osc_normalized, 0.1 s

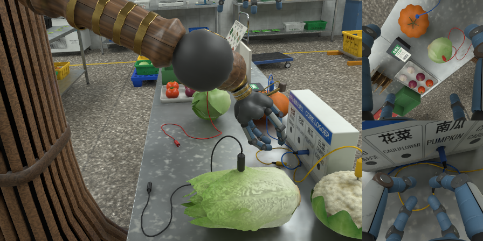R 702 21 76, 53 -8 -85, -70 -61 -38, 40, tips 0 -30 179, 30 1 179, 0 29 179, -30 1 179. L 665 385 456, 0 0 -100, 0 -100 0, 195, tips 0 110 179, 110 0 179, 0 -110 179, -110 0 179. Camera 478 -913 571, -7 91 -41, 100 5 -5

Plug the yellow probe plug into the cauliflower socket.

[-0.040, -0.029, 0.005, 0.002, 0.000, -0.062, 0.69, 0.000, 0.000, 0.000, -0.013, 0.002, 0.001, 0.000, 0.000, 0.000, 0.000, 0.000, 0.000, 0.000, 0.000, 0.000, 0.000, 0.000, 0.000, -1.00, 0.000, 0.000, 0.000, 0.000, 0.000, 0.000, 0.000, 0.000, 0.000, 0.000, 0.000, 0.000]
